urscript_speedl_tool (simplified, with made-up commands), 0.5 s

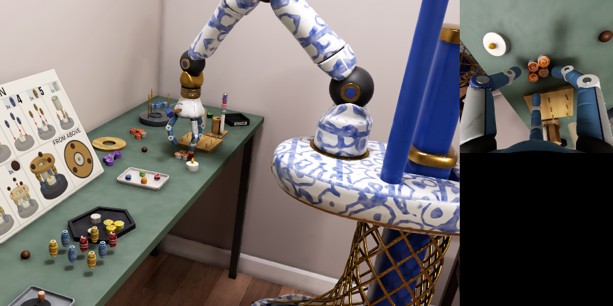R -74 575 1425, 1 100 0, -41 0 91, 58, tips 0 -37 146, 32 19 147, -32 18 146. Base. Camera 1405, 4 39 92, 99 -10 0

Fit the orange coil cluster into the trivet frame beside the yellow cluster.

speedl(in_tool([0.014, 0.003, 0.056, -0.01, 0.01, 0.02]), a=5)
rq_move(151)
set_thumb([0.000, 0.000, 0.000])
set_index([0.000, 0.000, 0.000])
set_middle([0.000, 0.000, 0.000])
set_base([0.000, 0.000, 0.000])
